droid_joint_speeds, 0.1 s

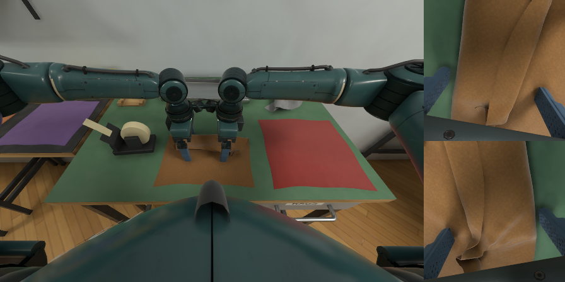R joints 90 24 -96 102 90 -81 -12, 421 -35 837, -1 6 -100, 100 0 -1, 106. L joints 95 30 -102 106 92 -75 -16, 424 75 835, 1 -7 -100, -100 1 -1, 106. Torso joints 302. Base. Head 0 50. Camera 106 0 1226, 64 0 -77, 0 -100 0

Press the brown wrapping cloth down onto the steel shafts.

[0.03, 0.00, 0.03, 0.02, 0.03, -0.03, 0.01, 0.04, 0.03, 0.01, 0.03, 0.02, 0.03, -0.03, 0.00, 0.04, 0.000, 0.000, 0.000, 0.00, 0.00, 0.00]
